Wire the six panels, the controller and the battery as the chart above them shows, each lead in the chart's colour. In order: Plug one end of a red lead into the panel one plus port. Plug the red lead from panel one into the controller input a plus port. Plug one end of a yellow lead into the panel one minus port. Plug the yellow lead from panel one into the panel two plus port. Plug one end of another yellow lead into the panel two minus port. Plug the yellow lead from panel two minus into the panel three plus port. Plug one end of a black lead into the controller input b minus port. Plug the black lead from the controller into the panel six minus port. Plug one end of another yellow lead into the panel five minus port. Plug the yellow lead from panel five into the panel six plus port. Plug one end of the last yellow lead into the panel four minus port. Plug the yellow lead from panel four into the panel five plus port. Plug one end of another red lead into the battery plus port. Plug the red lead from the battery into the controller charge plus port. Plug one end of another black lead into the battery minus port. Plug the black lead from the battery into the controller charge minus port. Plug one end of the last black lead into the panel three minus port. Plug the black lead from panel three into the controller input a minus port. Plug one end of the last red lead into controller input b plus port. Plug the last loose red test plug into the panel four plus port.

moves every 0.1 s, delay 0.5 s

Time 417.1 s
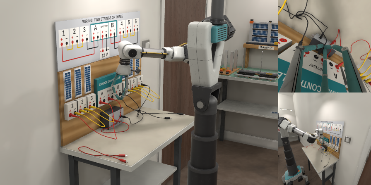C516 R472667801489599506452500412003t500488699i502502698m493506699e571603806

R500499499
R499501500500499500500
R498503500500498499500
R497505501500497499500
R496505501
R496503501
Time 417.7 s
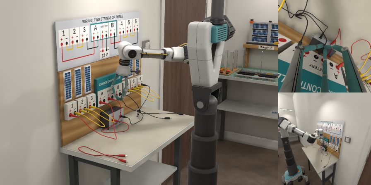C516 R472668800489599506452500412003t500488699i502502698m493506699e571603806

R496501501
R496499501
R496499502
R496499502501499501500
R497499501
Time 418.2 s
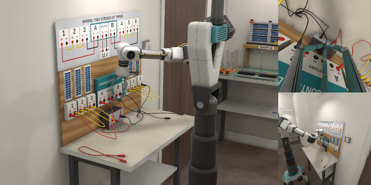C516 R471670801490599505455500411003t500488699i502502698m493506699e570603805

hold
hold
Ri496498498m504495498
Rt500506498i495497498
Rt500507497i494497497m506494497
